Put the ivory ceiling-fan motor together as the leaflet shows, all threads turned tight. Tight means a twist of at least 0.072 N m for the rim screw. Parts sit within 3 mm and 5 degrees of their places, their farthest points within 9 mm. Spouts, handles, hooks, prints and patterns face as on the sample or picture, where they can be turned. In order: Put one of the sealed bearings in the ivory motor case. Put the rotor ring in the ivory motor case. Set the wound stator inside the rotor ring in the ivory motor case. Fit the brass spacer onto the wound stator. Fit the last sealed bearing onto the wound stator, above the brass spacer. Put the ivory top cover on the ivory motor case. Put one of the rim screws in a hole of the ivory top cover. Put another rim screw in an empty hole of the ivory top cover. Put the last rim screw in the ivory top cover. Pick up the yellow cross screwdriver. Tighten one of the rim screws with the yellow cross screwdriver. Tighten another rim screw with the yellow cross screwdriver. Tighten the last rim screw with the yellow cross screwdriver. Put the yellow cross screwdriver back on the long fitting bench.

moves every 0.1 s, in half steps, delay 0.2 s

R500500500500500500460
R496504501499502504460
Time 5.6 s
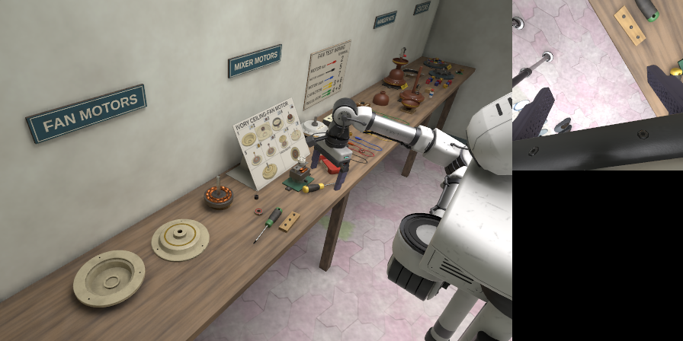C535 R564658471492600502452494587110e651623441

R488512505496506507460
R481524508491514514500
R471534512490520520460
R464540516488524525460
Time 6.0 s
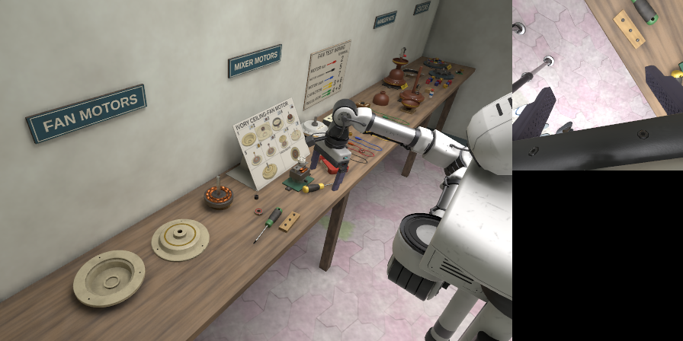C535 R562661471488599500456495589092e652626442

R460542519489526528473
R458544520489526528500
R457546522491528527500
R457548524493530527500
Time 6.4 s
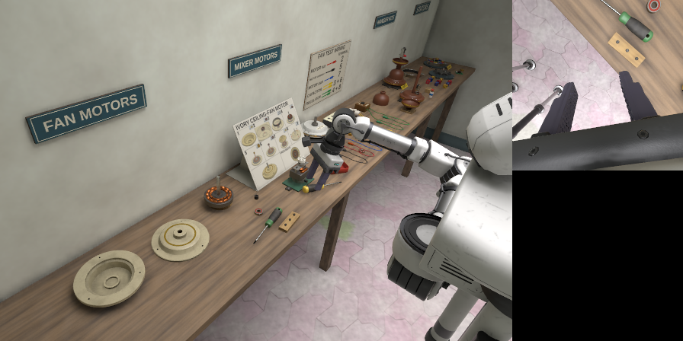C535 R554669475469595496473496596051e653636444

R456550526496530526500
R455550528497532524500
R453552529498532525500
R452552531499534523500
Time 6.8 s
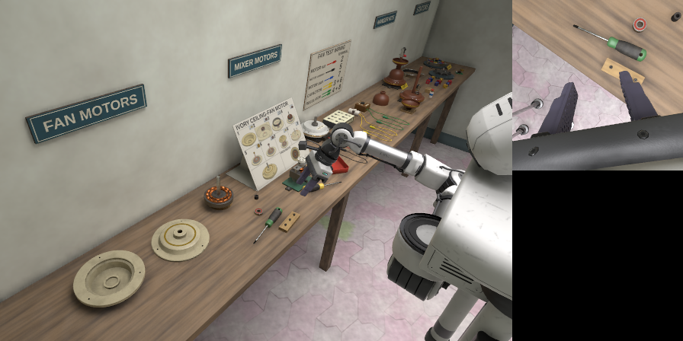C535 R546679480453588500495497600051e654647444

R452554531502534521500
R452556533502536520500
R453558535503536518500
R452558537503536516500
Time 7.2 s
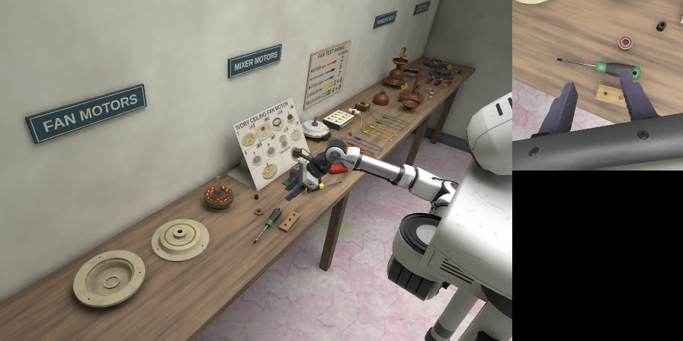C535 R536690487441580513519497598051e653657444

R452558537503538516500
R452560537504538514500
R454560540505538512500
R456560540505538510500
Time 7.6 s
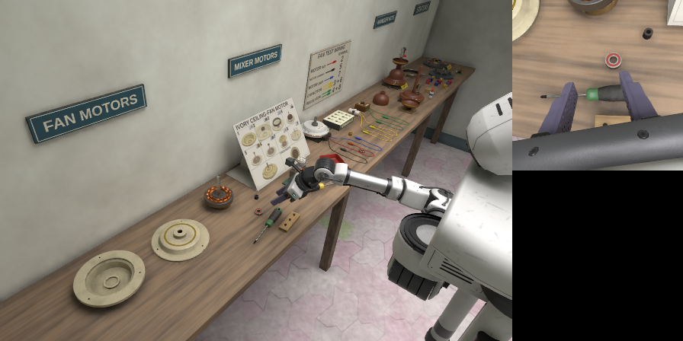C535 R527702495439573530543499590051e647666446

R459560537506538508500
R467552531506532506500
R476538524505524506500
R487522515503514503500
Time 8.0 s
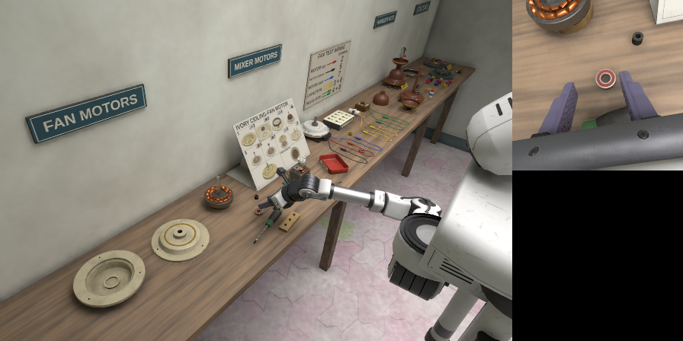C535 R518714502444568547564500577051e638678448

hold
hold
hold
R498512506
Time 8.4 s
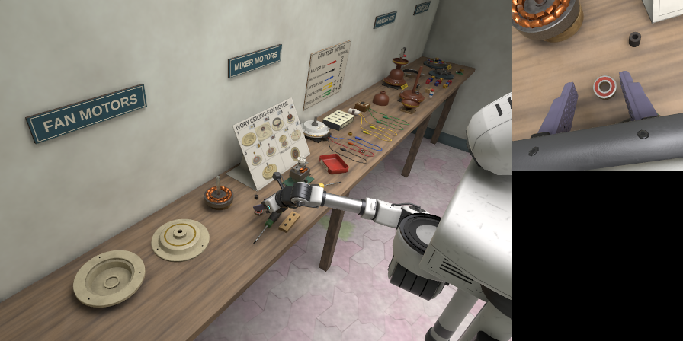C535 R516717503446567551568500573051e635682448

R496526511
R493536515
R493534515
R493530510
R494522506
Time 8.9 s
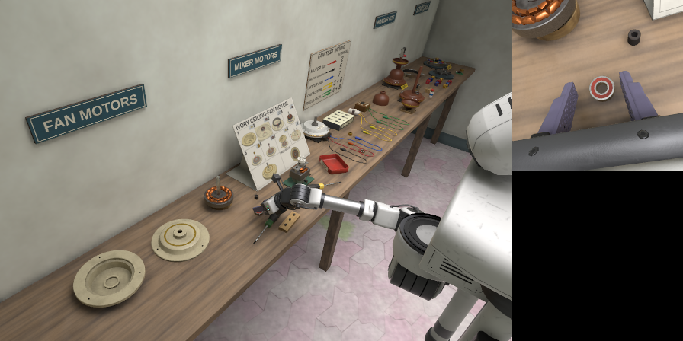C535 R516722506446567551568500573051e633685448

R497512503
R499504502
hold
R500500500500502500460
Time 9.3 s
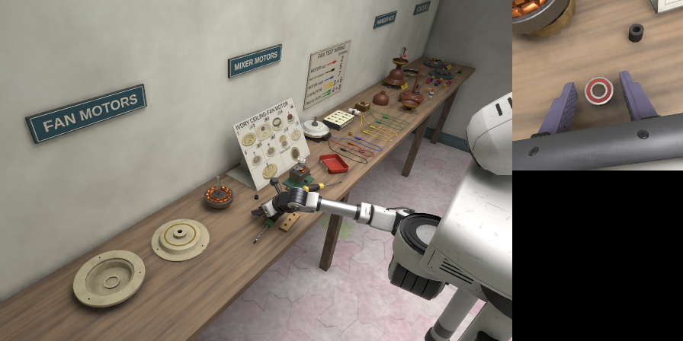C535 R515726507446567551568500573051e632686447

R500500500500502500460
R500500500500500500460
R500500500500500500460
R500500500500500500466
R500500500
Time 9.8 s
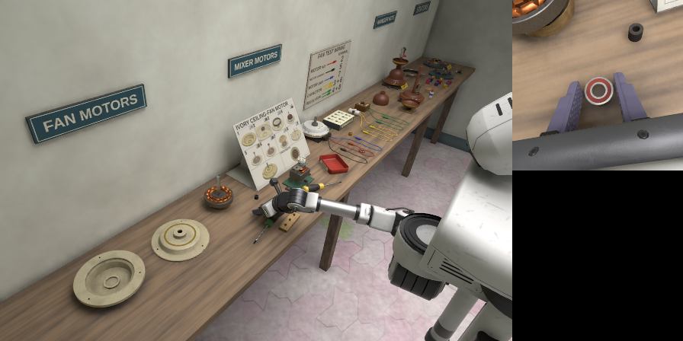C535 R515726507446567551569500573034e632687447

hold
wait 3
R495480496
R487460489500498500500
R464440474499494502500
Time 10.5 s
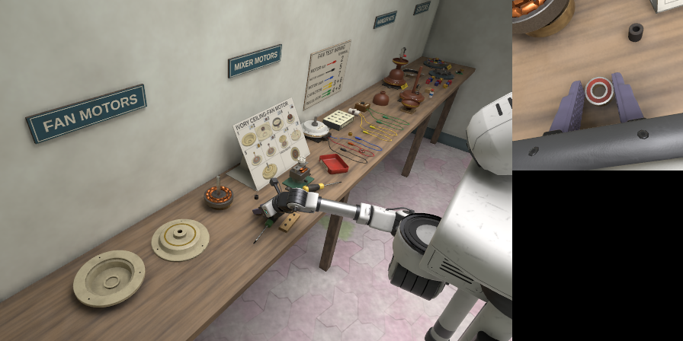C535 R515726507446567551569500573034e631686448

R444434457501492503500
R424436442503490503500e451476528
R414446435504490501500e440478529
R409460431501488503500e431484526
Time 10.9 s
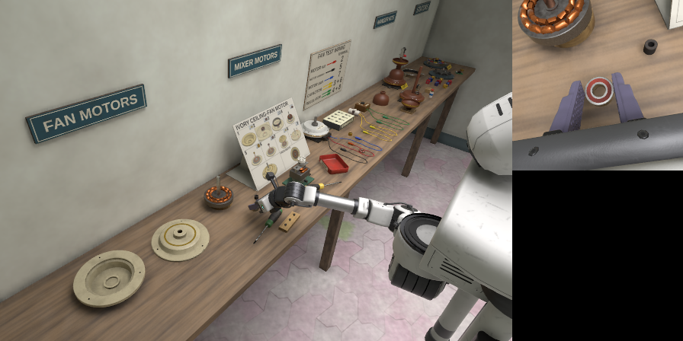C535 R506714501443566549566500575034e626682452

R405472428501488503500e424494520
R404482427501488503500e421496517
R402492425501486503500
R402498425501486503500
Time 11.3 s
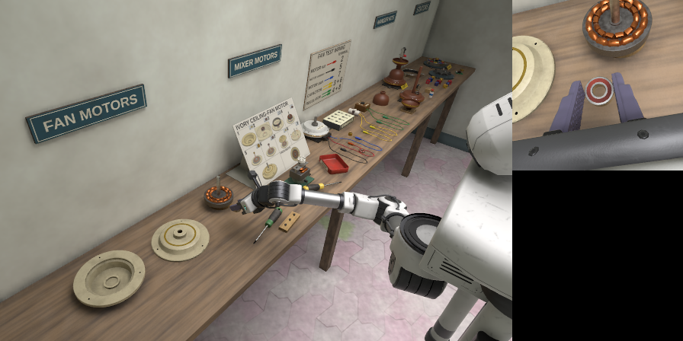C535 R488706487439565546560500580034e611679457

R404500425500488500500
R403498423500488500500
R404498425500488500500e409492496
R402498425500486500500e408488492
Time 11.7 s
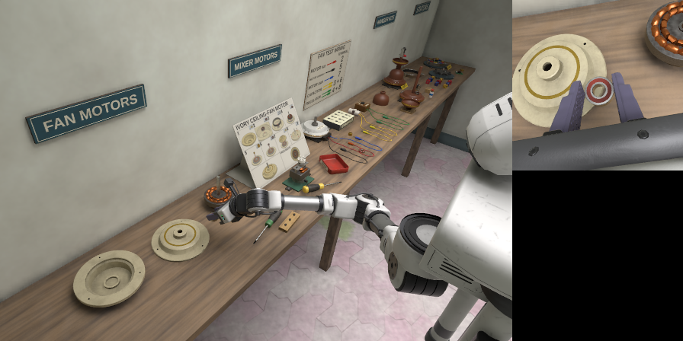C535 R468706472435564540553500585034e593680457

R404498425500486500500e407486487
R405498423500486500500e407490481
R404498425499488502500e407490475
R404500425500488500500e407490468
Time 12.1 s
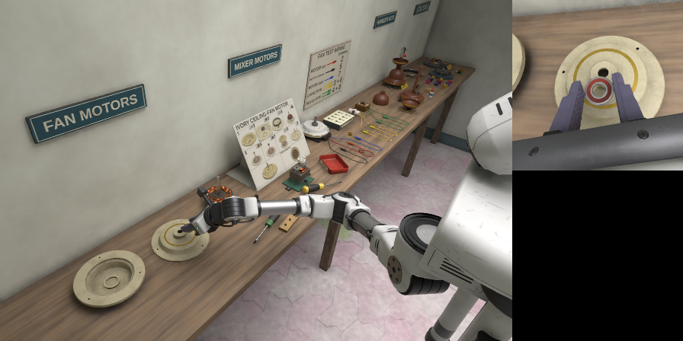C535 R448705457431564534544500590034e574677455

R404502425500486500500e407484464
R404502425500486500500
R404502425500488500500
R404506425501488498500
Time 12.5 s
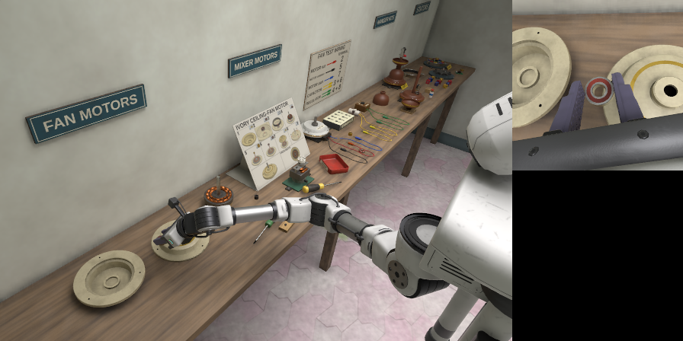C535 R428705442429565527536500593034e555674448

R404510425501488498500
R409516429499488497500
R418522436499490497500
R439528453499492497500
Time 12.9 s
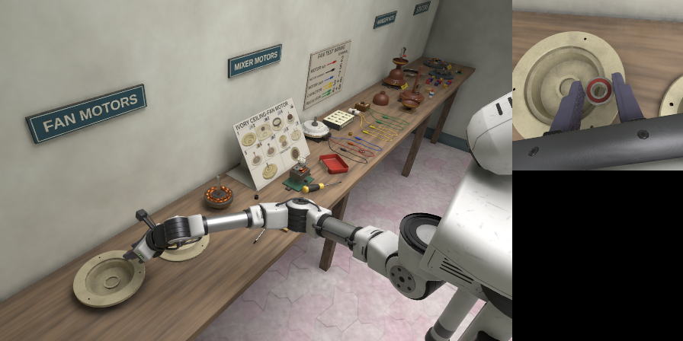C535 R409707427428566521528500596034e537671435

R463528471
R484518491500498500500
hold
R501500503
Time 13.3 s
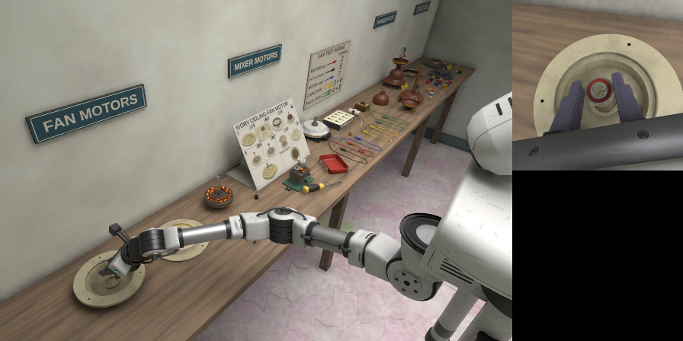C535 R398712418428567517524500597034e528671426

R502500501
hold
R502508501
R508524502
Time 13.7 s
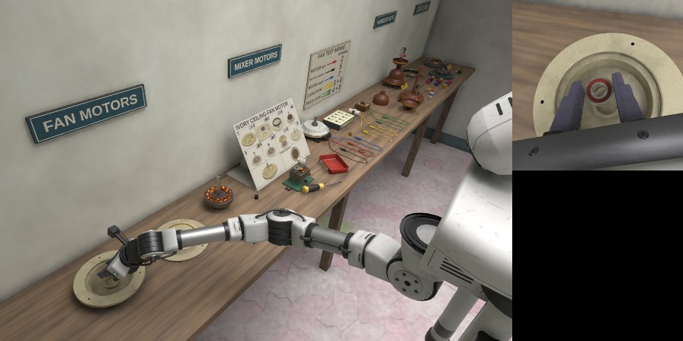C535 R398713418428567517523500597034e528671426

R510536503
R508540502
R503534499
R501526498
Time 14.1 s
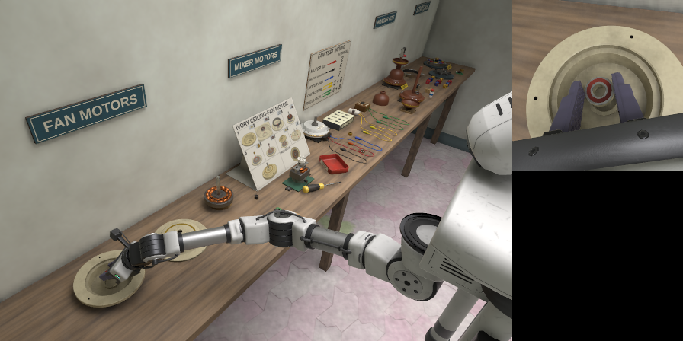C535 R399718419428567517523500597034e530674426

R500518500
R500514500
R500514500
R500522500
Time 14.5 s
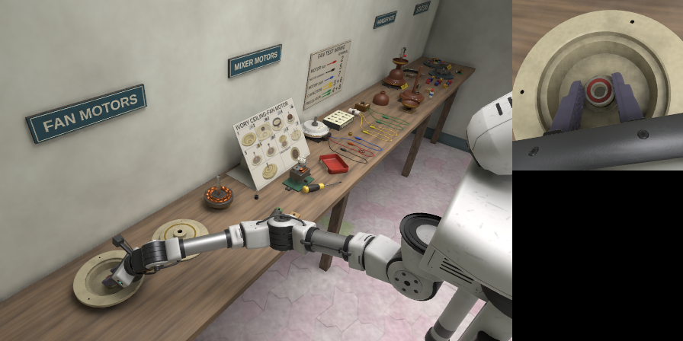C535 R399722419428567517523500597034e530676425

R502530501499500496500
R502538501498500493500
R500540500
R500542500498500493500
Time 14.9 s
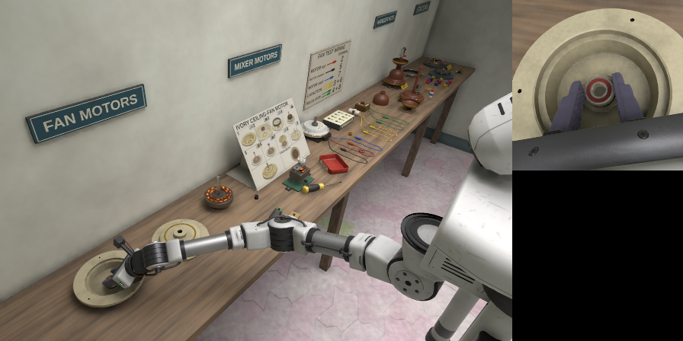C535 R399723419427566517523500597034e530677425

R502550501
R502558501497500491500
R502562501497500489500
hold
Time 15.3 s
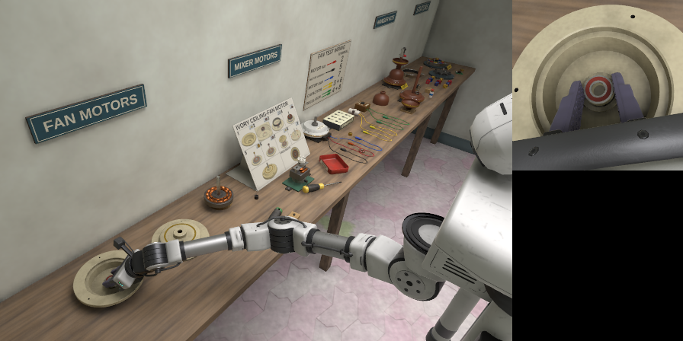C535 R399724419427566517523500597034e530677424

hold
R502546501499502491500
R502532501498502493500
R502516501499500496500
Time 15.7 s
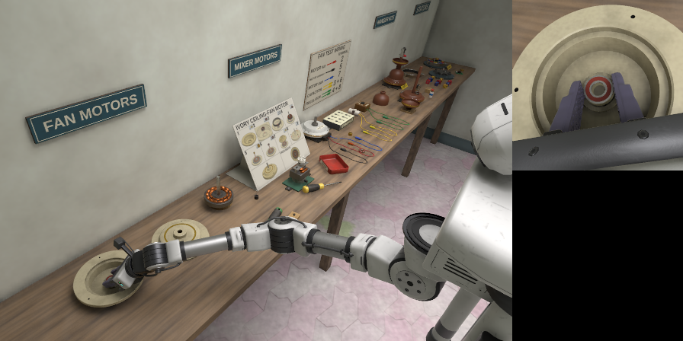C535 R399724419427566517523500597034e530678424

R502504501499500497510
R500502500499500497505
hold
hold
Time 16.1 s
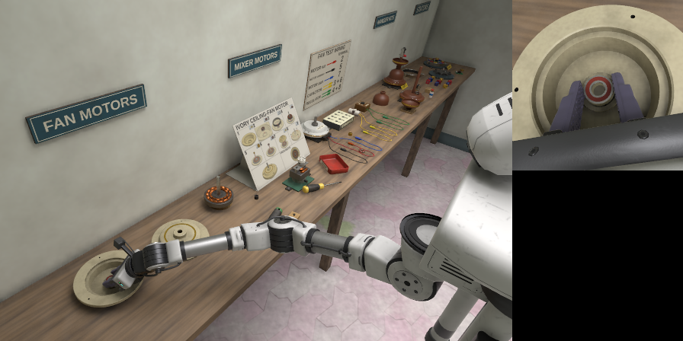C535 R399724419427566517523500597042e530677425

hold
R500502500500500500500
R500498500
R500486500
R500474500
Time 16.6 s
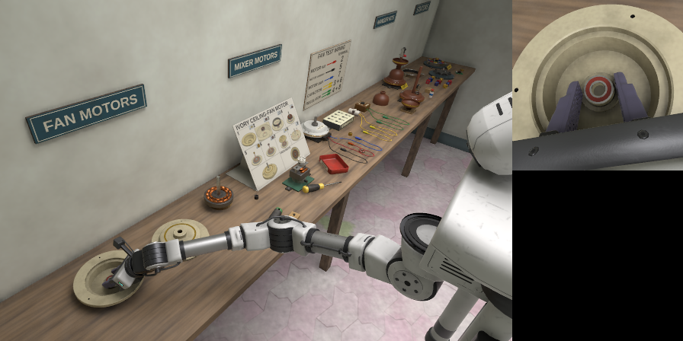C535 R399724419428567517523500597039e530677425

R500476500
R500488500500500500475
R500500500
R500504500
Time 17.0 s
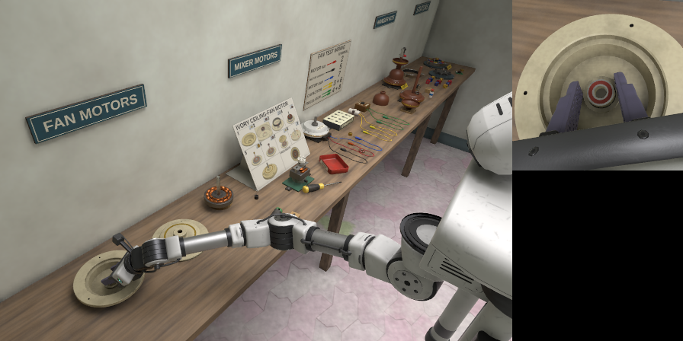C535 R399720419428567517523500597039e530676426

R500506500
R500506500
R500510500
R500514500
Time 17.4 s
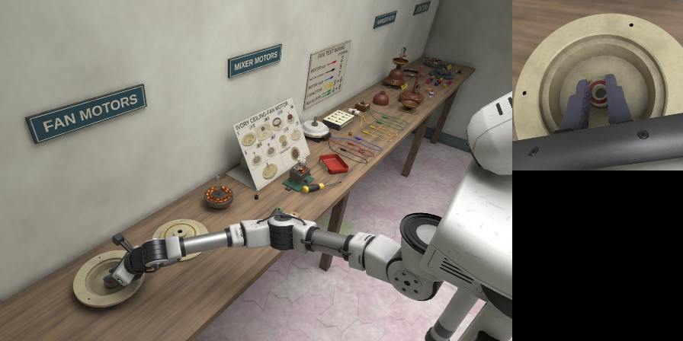C535 R399721419428567517523500597014e530676426

R500518500499500497500
R501522498
R500530500499500496500
R502538501
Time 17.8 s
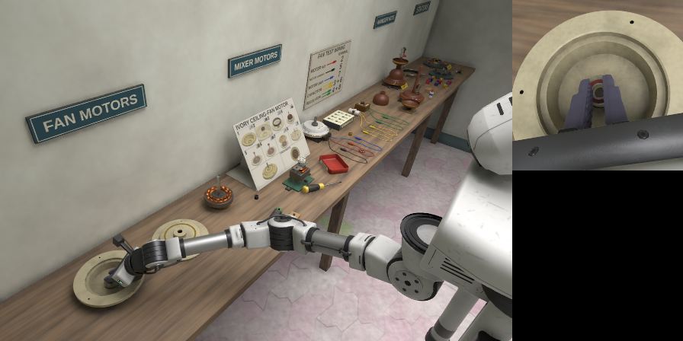C535 R399722418428567517523501597014e530676425

R501546503498502493500
R501554503499502491500
R501560503
R504566501497500489500
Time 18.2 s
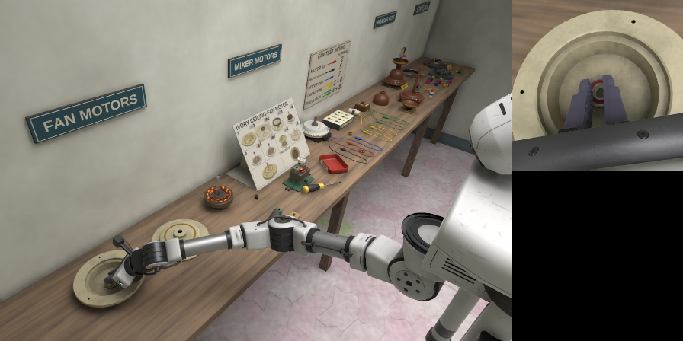C535 R399723419427567517523500597014e529677424

R504562501
hold
hold
hold
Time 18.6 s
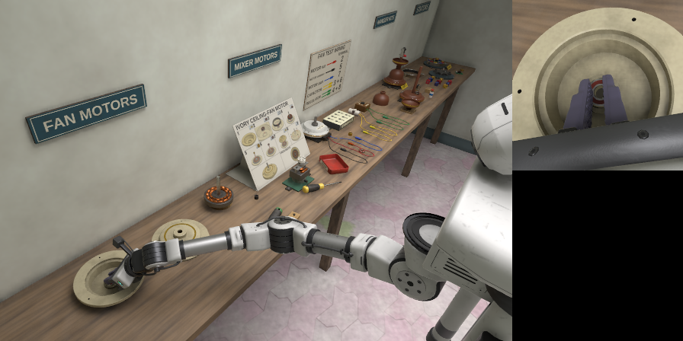C535 R398723418427567516522500597014e529677424

R505546504499502491500
R503532503500502494500
R503516503499502496500
R504502501499500497500e501490509
R506484502
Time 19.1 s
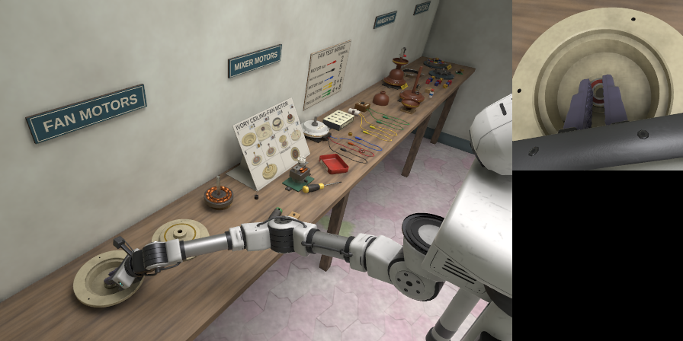C535 R399723418427566517523500597014e530677425

R507462498
R512436487500498500500
R515430473501496503512
R509442438502486507500
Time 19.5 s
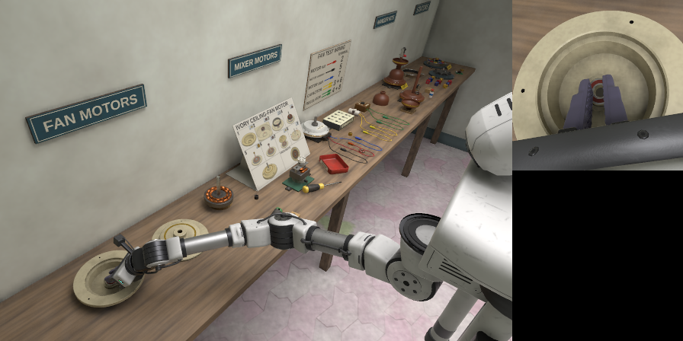C535 R400718418427567517523500597014e531674428

R501464399501478511500
R495484379501472511500
R495496372500472513500
R495504372500470513500
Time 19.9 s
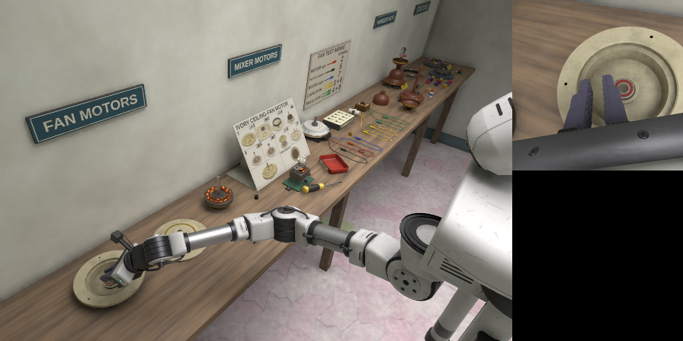C535 R401708404423563509512500599018e531673429

R498510375501470511500
R498518382499472508500
R499526392499476508500e483516467
R497530417498482506500
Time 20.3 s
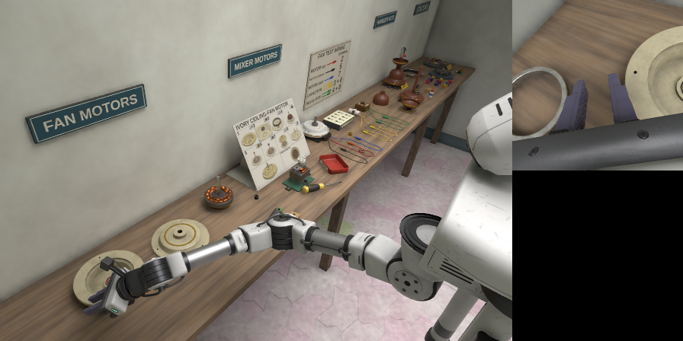C535 R400709378418556493492500600026e528677423

R498526447499488504500
R500518475499494502500
hold
hold
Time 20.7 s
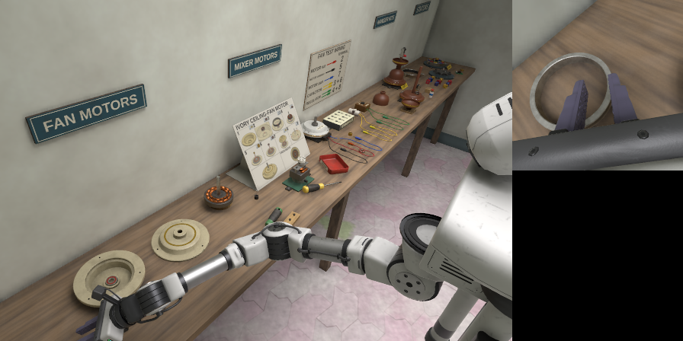C535 R400714363417553484481500598026e526679419

hold
R483508507
R467518512
R451526516
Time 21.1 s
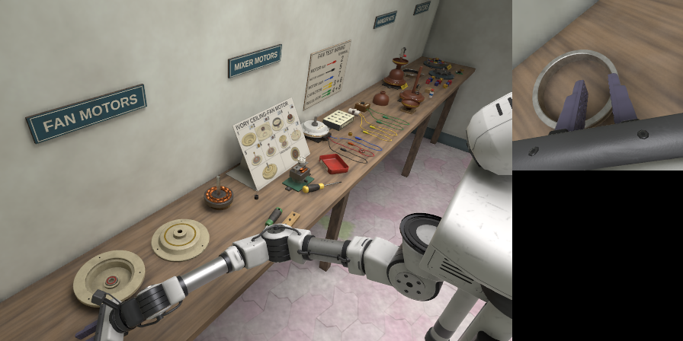C535 R400714363417553483480500598026e526679418

R449530515497500501500
R460530513
R479530508
R493528502
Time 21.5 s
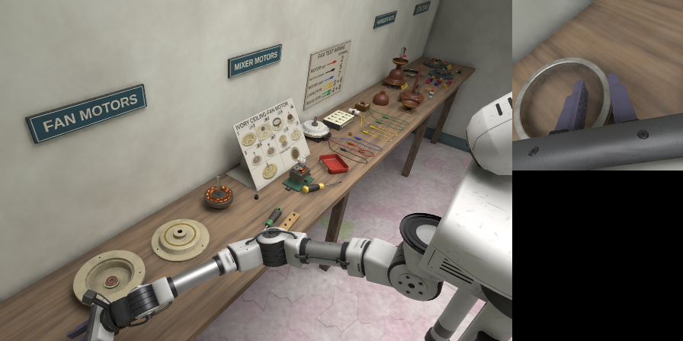C535 R390720366417553483480501598026e521678410

R498526499
R500516500
hold
R500500500
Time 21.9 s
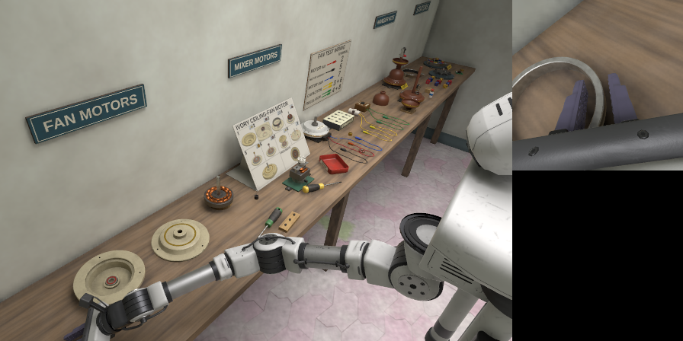C535 R388725366417553483480501598026e521680408

R500500500500500500474
hold
hold
R500500500
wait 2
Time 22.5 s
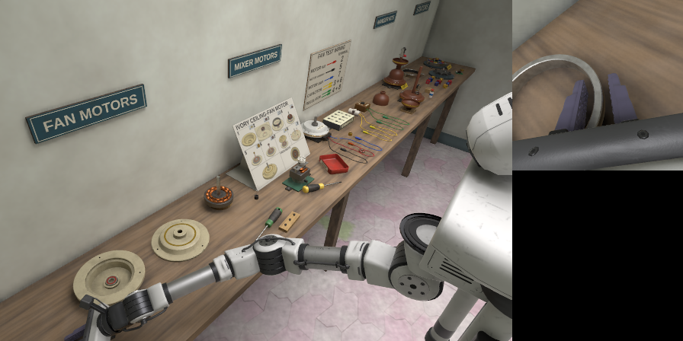C535 R388725367417552483480501598019e521680408

hold
hold
R500490500
R500478500
R500468500500500500500
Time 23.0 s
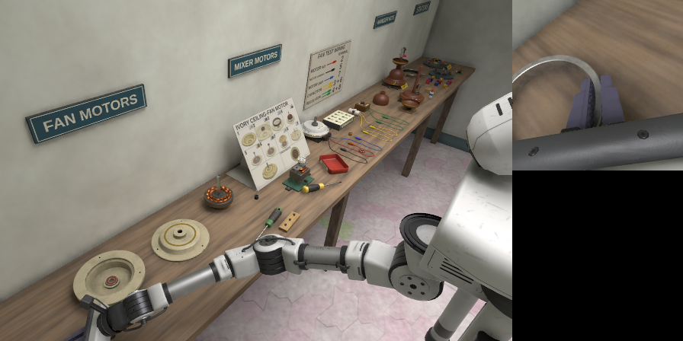C535 R388725367417552483480501598010e521680408

R500470500
R500480500
hold
hold
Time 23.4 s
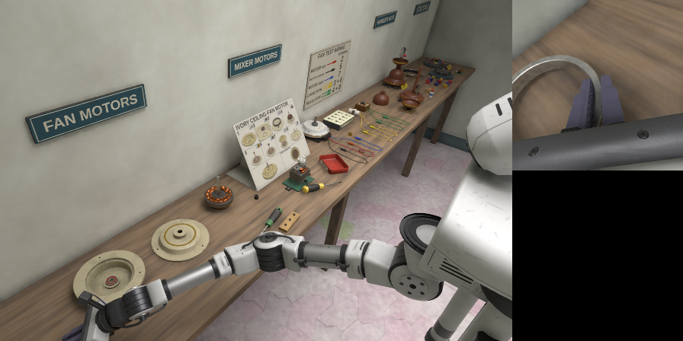C535 R388720367417553483480500598010e521678410

hold
R503482505e499488510
R503464516497502501500e503480522
R507446544497506501500
R512442569497510501500
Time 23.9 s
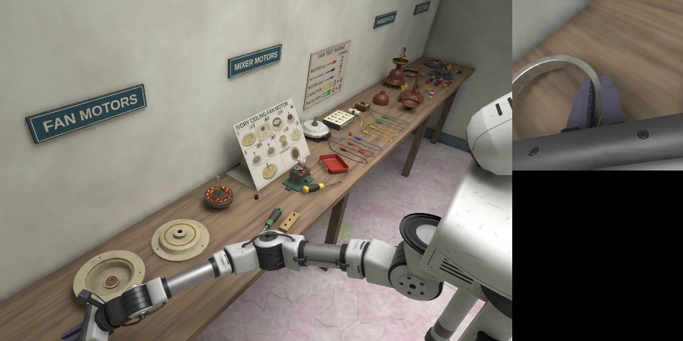C535 R388718367417553483480500598010e521675411

R514448593497512501500
R516460602498514499500
R517474610498516499500
R519482613500518500500
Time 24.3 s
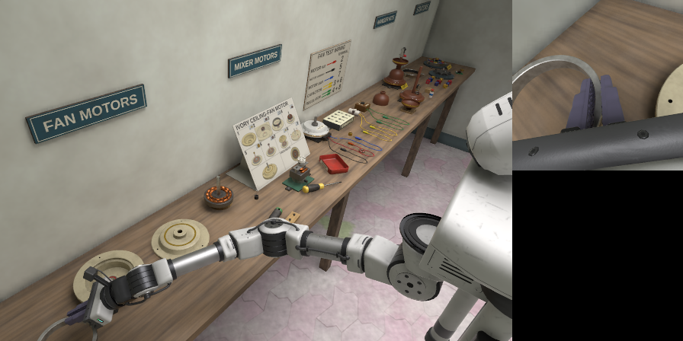C535 R391708382415552489487501599010e526672422

R520492615500518500500
R519498613498518499500e532496539
R519504613498518499500
R519508613498518499500
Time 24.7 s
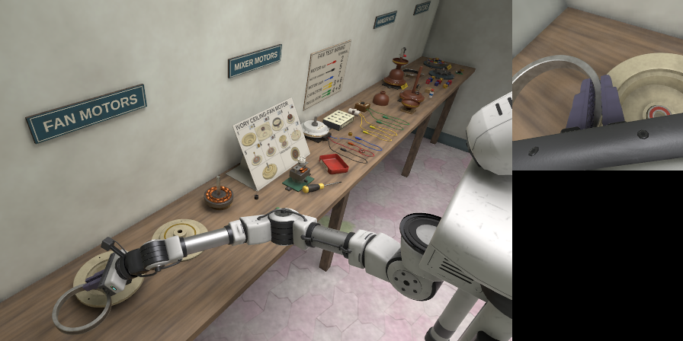C535 R395705405415552499499500600010e533672431

R518516607498516499500
R518522596500514500500
R514524569500510500500
R508522542500506500500
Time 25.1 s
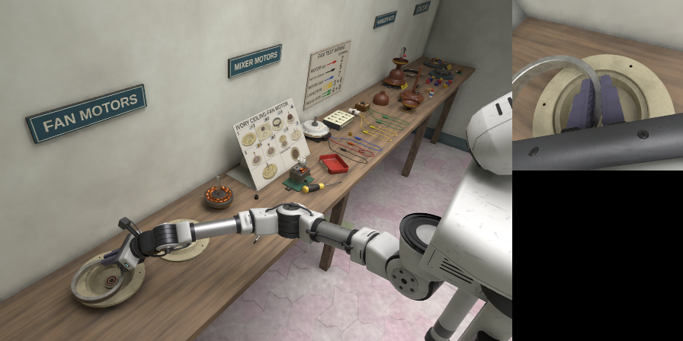C535 R399708427416553509511501599010e538673436

R503514518
hold
hold
hold
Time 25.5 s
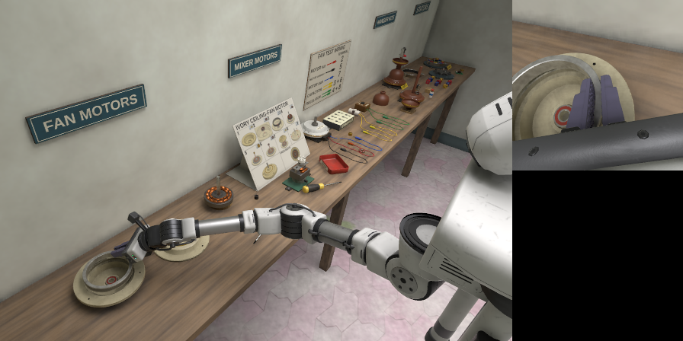C535 R400712435416553512514500599010e539675436

hold
R501498498497500501500
hold
R501498498
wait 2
R500508500497500501500
R500518500495500503500
R500522500
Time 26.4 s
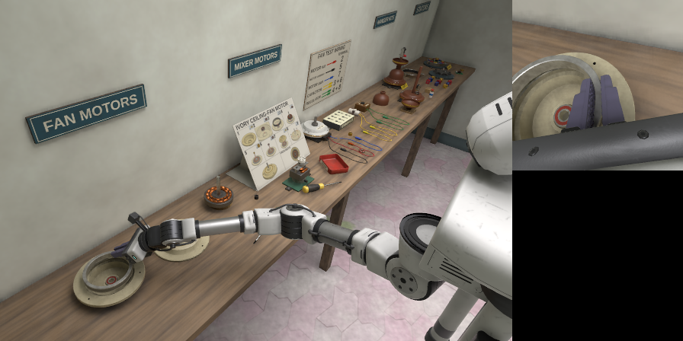C535 R400712435416553512515501599010e539675436

R500516500
hold
hold
hold
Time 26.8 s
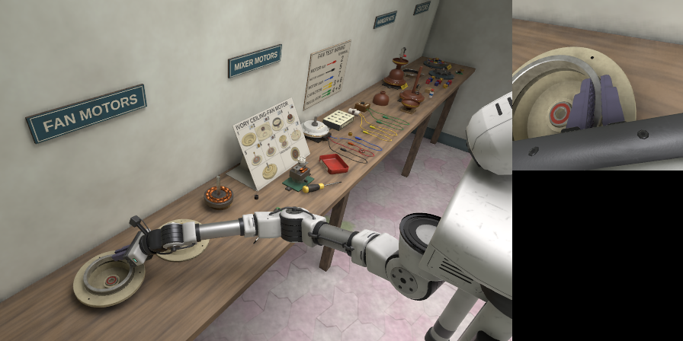C535 R400716435416552511515502599010e539677435

R500500500500500500510
hold
hold
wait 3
R500492500
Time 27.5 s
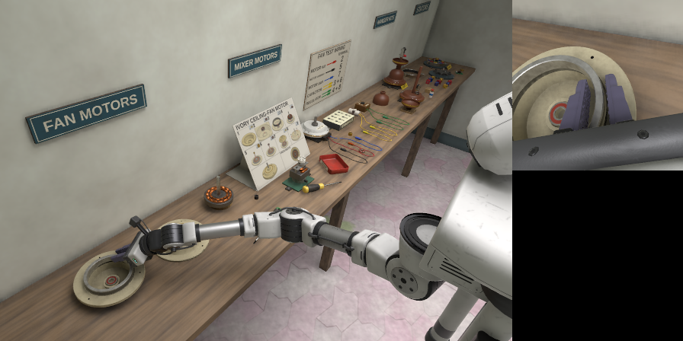C535 R400716435416552511515502599020e539677435

R500472500
R501464492
R500472479e496484505
R499488464500500500540
